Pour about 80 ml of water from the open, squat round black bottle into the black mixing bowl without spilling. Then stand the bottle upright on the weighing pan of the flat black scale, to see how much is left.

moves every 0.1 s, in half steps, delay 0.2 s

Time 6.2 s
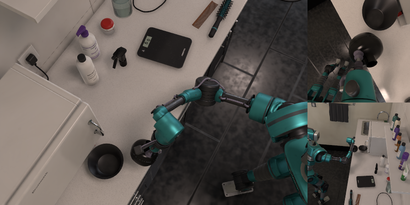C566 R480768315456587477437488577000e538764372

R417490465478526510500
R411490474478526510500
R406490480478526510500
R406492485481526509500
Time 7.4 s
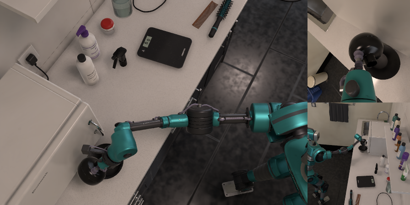C566 R437764303434570472474514596000e529751342

R499500502
hold
hold
hold
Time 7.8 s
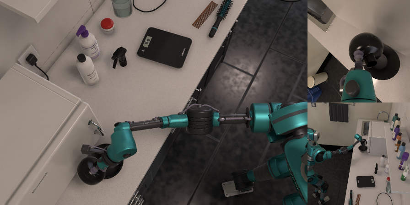C566 R436764303434570472474513596000e529751342

hold
hold
R499496508495502506500
R498496514492502514500
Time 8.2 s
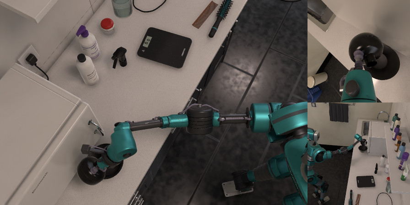C566 R436764303434570472474513596000e529751342

R501500512489500519500
R505504504485500524500
R507506503484500526500
R508506506485500524500
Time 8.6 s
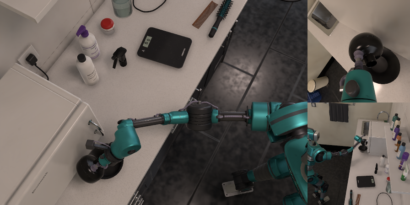C566 R436764305426560468473517595000e530757348

R506504505487500520500
R505502504489498519500
R505502502491498516500
R504502502492500512500
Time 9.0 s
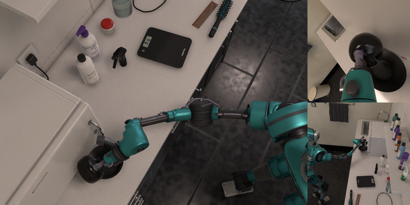C566 R438766306417540462469523592000e534770356

R504502502494500508500
R503502503495500506500
R501500503495500506500
R502500501498500505500
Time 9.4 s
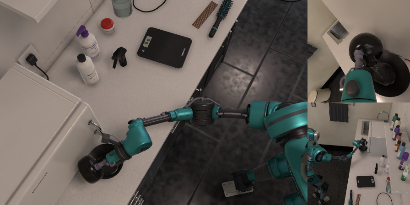C566 R439766306414532460467525591000e536774358

R502500501498500505500
R502500501497500507500
R504500502497500507500
R504500502496500505500
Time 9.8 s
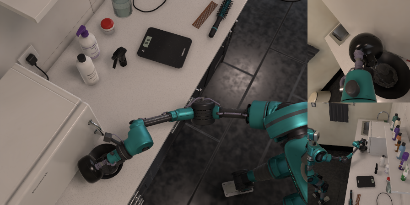C566 R439766307413527459466526590000e537776359

R501500503495500506500
R501502503497500507500
R502500501498500505500
R504498502496502505500
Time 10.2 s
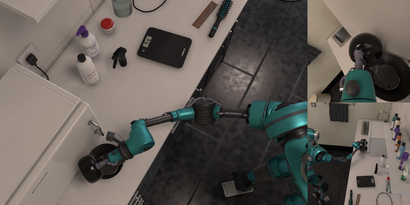C566 R439767307412522458464527589000e538777360

R504500502495500506500
R502502501497500507500
R502502501497500507500
R502500501497500507500
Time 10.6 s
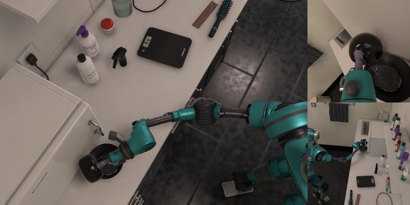C566 R440767307411517458463528589000e539780361

R501502503498500505500
R502502501496500505500
R502500501
R502498501499500502500
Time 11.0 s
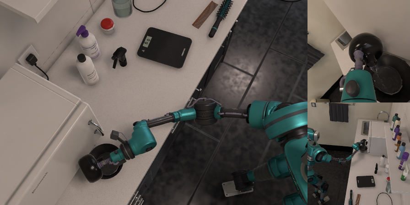C566 R440768308410512458462529588000e540781361

hold
hold
hold
hold
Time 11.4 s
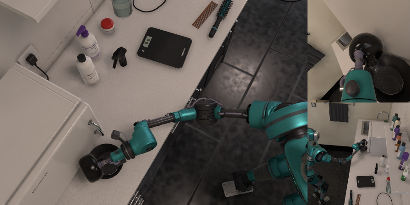C566 R440767308410511457462529588000e540781361

hold
hold
hold
hold
